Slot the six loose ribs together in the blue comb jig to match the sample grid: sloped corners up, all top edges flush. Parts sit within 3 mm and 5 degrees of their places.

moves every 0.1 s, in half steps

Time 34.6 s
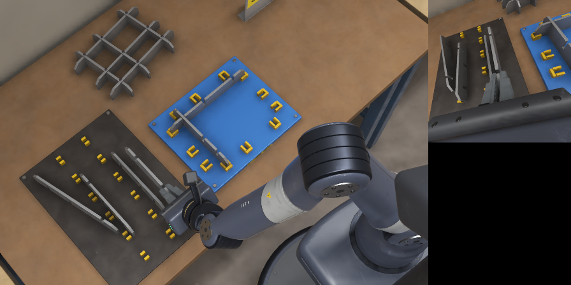C565 R470816373447562558574501567006e543707344

R511460519502516502500
R519474531500526502500
R529486546500540502500
R537494559502552502500
R543498566502560500500
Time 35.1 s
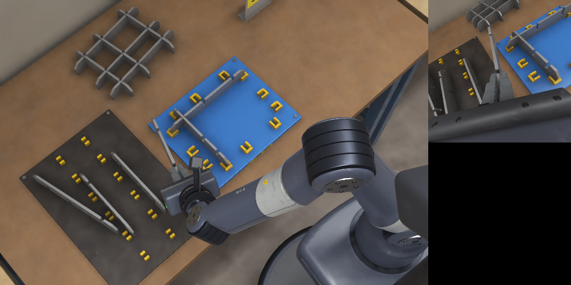C565 R477812384470562573593502536006e545706345

R550496571500564500500
R552496573502568502500
R552496571502568502500
R551498567502568500500
R551498565502568500500
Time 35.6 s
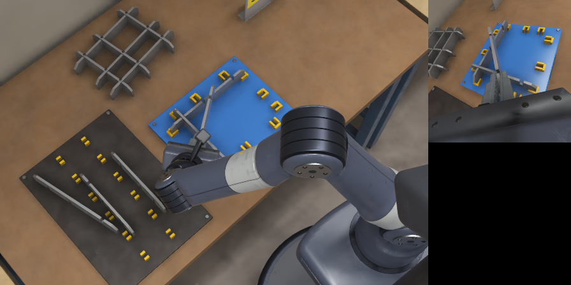C565 R491811403521562575596501473006e537712353

R548498563502566502500
R545496558502560502500
R540496548502552500500
R532498538502542500500
R520502525502528500500
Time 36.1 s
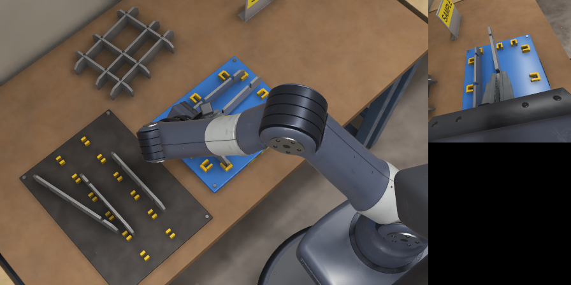C565 R501812417554562556571502430006e531719366

R512506514502516500500
R507510505
R504510501
hold
hold
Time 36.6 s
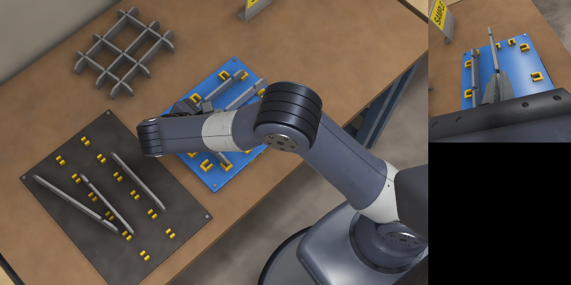C565 R501815418557562554568502427006e529721369

hold
R502500498502500498500
R502506498
R502512500500500498500
R504516499
R504518499
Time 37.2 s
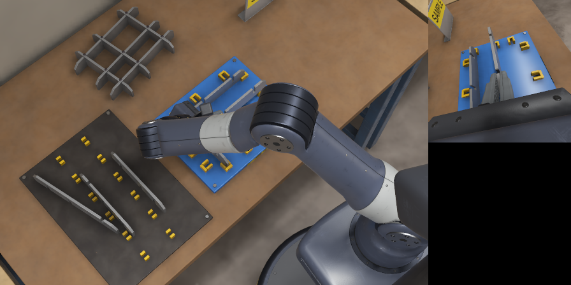C565 R501818418557562554568501427006e527723369

R502520500
R502520500
R502520500
R502518498
R502516498
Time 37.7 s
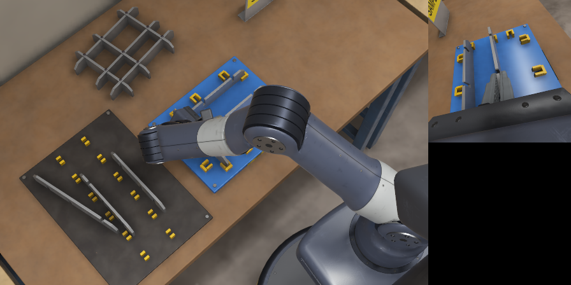C565 R501824418557562554568501427006e524727370

R502514500
R502510500
R502504500
hold
hold
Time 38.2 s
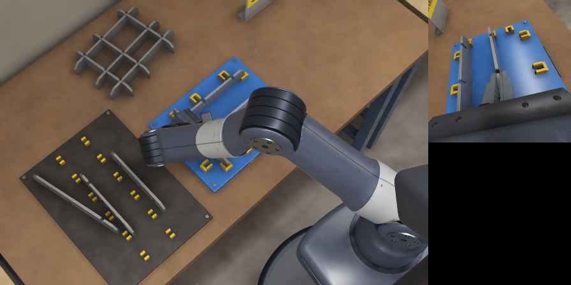C565 R501827418557562554568501427006e523728370

R504502499500502500513
hold
R502500500500500500500
hold
R502498500
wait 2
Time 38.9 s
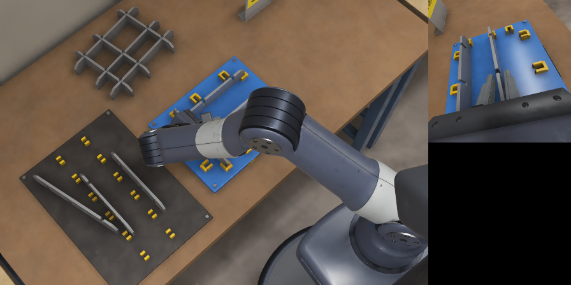C565 R501827418557562554568501426019e523728370

R502488500
R502474500
R502460500
R498454498498498500500
R486460490496490503500
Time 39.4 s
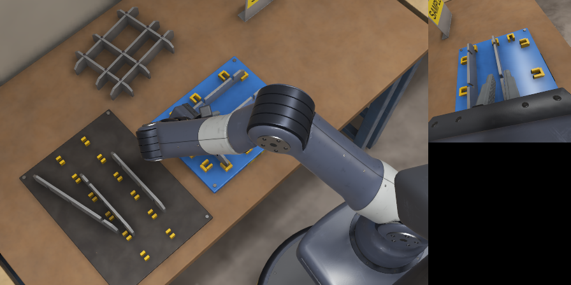C565 R501818418556562554569501427019e526724369

R471470482493480507500
R453486469486468512500
R437498457478458516500
R421504446472446516500
R409506435468438517500
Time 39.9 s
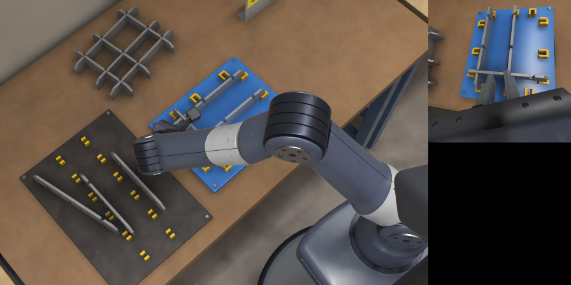C565 R483817406526578557591500459019e532717362

R404506430464436514500
R402504428461434510500
R403504426460434504500
R405502424460434500500
R407502421459432496500
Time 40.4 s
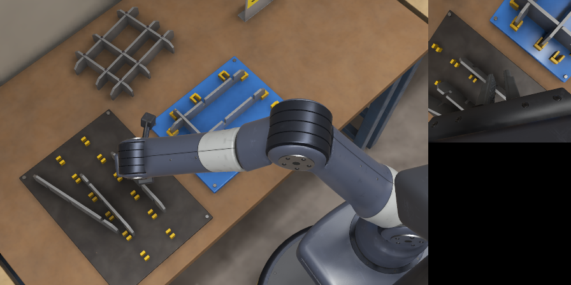C565 R457818385495595530598499520019e532716358

R413502424462434492500
R423502431466440487500
R434502439472446486500
R450506453478458489500
R466512467484472490500
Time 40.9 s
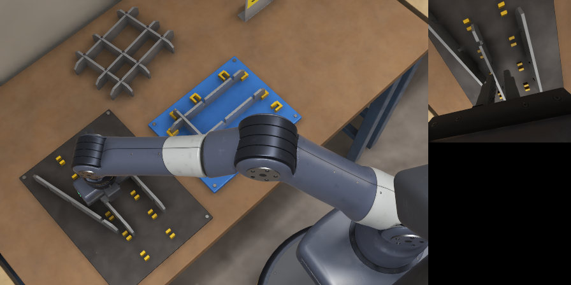C565 R439819369498600503577500564019e520729358

R481514483491484493500
R493512493
R500506498498498500500
hold
hold
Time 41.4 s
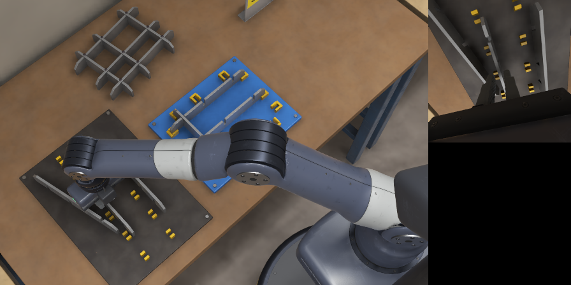C565 R437821367500600499573500568019e517734359

R504506499
R504514499
R502522500
R502526500
R502526500
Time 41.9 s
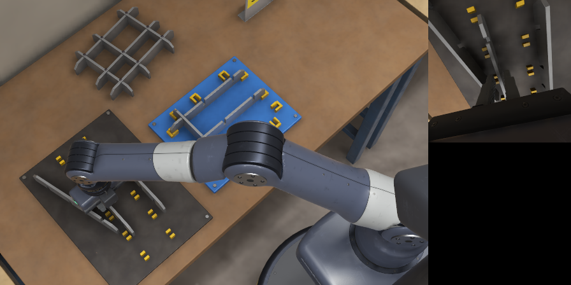C565 R437827367501600499573500568019e515736359

R502522500
R502516500
R502508500
hold
hold
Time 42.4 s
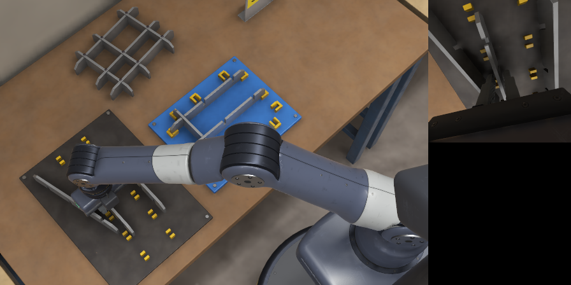C565 R437830367500600499573500568019e514737359

R502498500500500502481
hold
R504498499500500500500
hold
hold
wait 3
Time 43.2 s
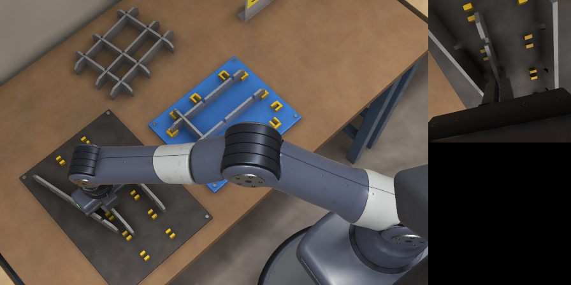C565 R437830367500600500573500568006e515737359

R502488500
R502474500
R502456500
R502442502
R505438503500502502500
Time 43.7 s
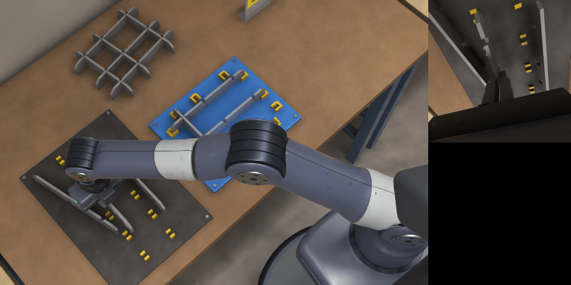C565 R437821368500600499574501568006e517734359

R507446505500508500500
R516460512500520500500
R525474520500534500500
R539486530500552500500
R549494539502566500500
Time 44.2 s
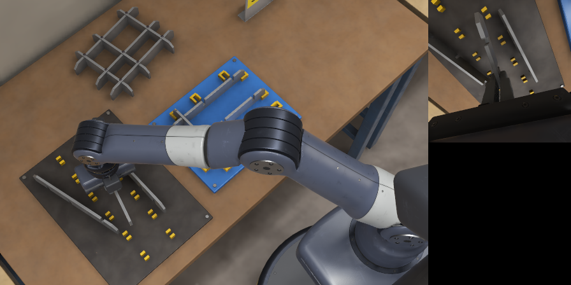C565 R444814373500600499592500540006e522727361

R558496548502578500500
R563496553500588500500
R565496555500592500500
R567496554500592500500
R567494554500592500500
